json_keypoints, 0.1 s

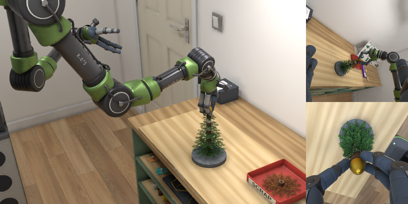R 652 -109 230, -1 0 -100, -86 -51 1, 17, tips 0 -19 145, 12 14 146, -12 17 146. L 448 288 427, 81 -54 -22, -19 -61 77, 126, tips 0 75 145, 12 -74 147, -12 -74 147. Base. Camera -57 -1266 1005, 34 81 -48, 91 -41 -6
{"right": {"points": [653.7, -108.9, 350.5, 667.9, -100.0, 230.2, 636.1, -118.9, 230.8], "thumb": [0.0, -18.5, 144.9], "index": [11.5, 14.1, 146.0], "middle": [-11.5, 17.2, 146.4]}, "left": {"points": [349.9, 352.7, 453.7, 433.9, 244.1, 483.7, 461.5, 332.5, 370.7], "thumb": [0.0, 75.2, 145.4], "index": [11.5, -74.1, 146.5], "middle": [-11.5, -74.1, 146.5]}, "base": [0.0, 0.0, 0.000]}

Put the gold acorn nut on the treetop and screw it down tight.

{"right": {"points": [653.1, -107.5, 351.7, 662.2, -103.0, 231.6, 642.2, -113.1, 231.8], "thumb": [0.0, -16.5, 144.9], "index": [11.5, 13.1, 146.0], "middle": [-11.5, 15.2, 146.4]}, "left": {"points": [350.1, 352.5, 453.7, 434.1, 243.9, 483.7, 461.6, 332.3, 370.7]}, "base": [0.1, 0.0, 0.000]}
